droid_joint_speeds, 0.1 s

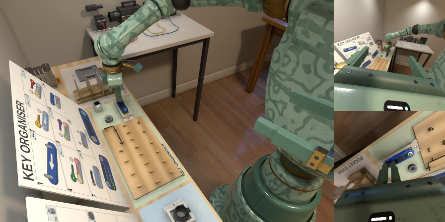R joints 70 68 -87 77 108 -80 50, 452 -505 47, 0 0 -100, 30 95 0, 10. L joints 23 28 -20 143 -120 65 -42, 341 17 354, 21 -97 -7, -97 -21 -12, 110. Torso joints 367. Base. Camera 613 134 577, -37 -63 -69, -87 50 1

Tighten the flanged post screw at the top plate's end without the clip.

[-0.13, 0.02, 0.19, 0.05, -0.04, -0.06, -1.99, 0.91, 0.00, 0.00, 0.00, 0.00, 0.01, 0.00, 0.00, 0.00, 0.000, 0.000, 0.000, 0.00]
